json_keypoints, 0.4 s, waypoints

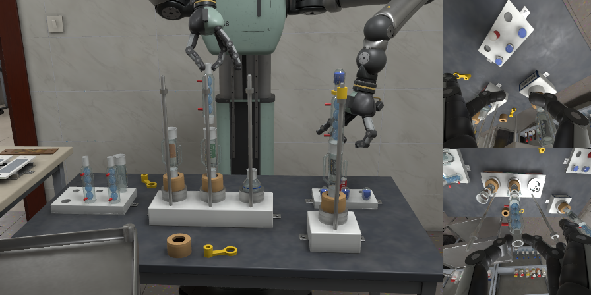R 524 -60 431, 34 6 -94, -11 99 2, 12, tips 0 -15 144, 23 77 145, 0 14 146, -23 78 145. L 487 320 203, 14 -20 -97, 79 61 -2, 35, tips 0 27 129, 23 -100 131, 0 -25 130, -23 -102 129. Base. Camera 1784 105 611, -95 -10 -31, -10 99 -3
{"right": {"points": [483.0, -67.3, 543.6, 525.3, -76.1, 430.6, 521.8, -44.6, 431.3], "thumb": [0.0, -15.1, 143.9], "index": [23.0, 77.4, 145.0], "middle": [0.0, 14.3, 146.1], "ring": [-23.0, 77.8, 145.4]}, "left": {"points": [470.9, 344.2, 319.2, 509.1, 336.6, 202.4, 465.6, 303.1, 203.3], "thumb": [0.0, 27.3, 128.9], "index": [23.0, -100.4, 131.1], "middle": [0.0, -25.3, 130.4], "ring": [-23.0, -102.5, 129.3]}, "base": [0.0, 0.0, 0.000]}

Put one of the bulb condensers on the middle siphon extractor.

{"right": {"points": [484.4, -73.9, 535.5, 526.3, -71.8, 422.6, 522.5, -52.0, 423.4], "thumb": [0.0, 8.4, 132.0], "index": [23.0, 77.5, 144.9], "middle": [0.0, -19.8, 126.1], "ring": [-23.0, 78.4, 144.6]}, "left": {"points": [471.0, 344.1, 319.2, 509.2, 336.7, 202.4, 465.6, 303.1, 203.3], "thumb": [0.0, 27.2, 128.9], "index": [23.0, -103.7, 127.9], "middle": [0.0, -26.2, 130.8], "ring": [-23.0, -101.8, 129.2]}, "base": [0.5, -0.3, 0.000]}
